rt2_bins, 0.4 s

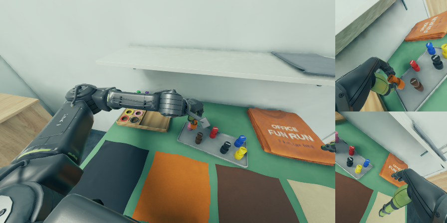R 343 -360 224, 0 0 -100, 100 0 0, 96, tips 15 -12 123, 21 106 124, 4 106 125, -13 107 122, -28 104 102. L 477 17 148, 23 -11 -97, -87 41 -26, 20, tips 15 -28 124, 23 -62 125, 6 -64 125, -10 -43 56, -22 -42 51. Base. Head 18 42. Camera 100 25 514, 71 23 -67, 31 -95 0

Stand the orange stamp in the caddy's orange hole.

0 128 128 128 128 128 128 0 128 128 128 128 128 128 128 128 128 128 128 128 128 128 128 144 182 125 128 126 151 242 128 127 128 128 128 128 128 128 128 128 128 128 128 128 128 128 128 128 128 128
